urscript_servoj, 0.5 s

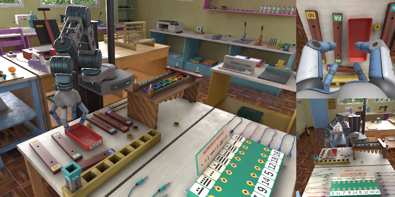R joints 67 -15 21 109 0 50 -94, 348 -444 131, 0 1 -100, 74 67 1, 76, tips 0 -47 157, 47 0 157, 0 48 157, -47 0 157. Torso joints 569. Base. Camera 1100 -846 642, -56 71 -44, 77 63 5
servoj([1.1762, -0.2585, 0.3709, 1.9107, -0.0073, 0.8670, -1.6460])
rq_move(134)
set_thumb([0.000, -0.047, 0.157])
set_index([0.047, 0.000, 0.157])
set_middle([0.000, 0.048, 0.157])
set_ring([-0.047, 0.000, 0.157])
set_torso([0.569])
set_base([0.000, 0.000, 0.0000])

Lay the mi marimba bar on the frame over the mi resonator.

servoj([1.2231, -0.1595, 0.7595, 1.4920, -0.0017, 0.8883, -1.7852])
rq_move(135)
set_ring([-0.048, 0.000, 0.157])
set_base([0.000, 0.000, 0.0002])
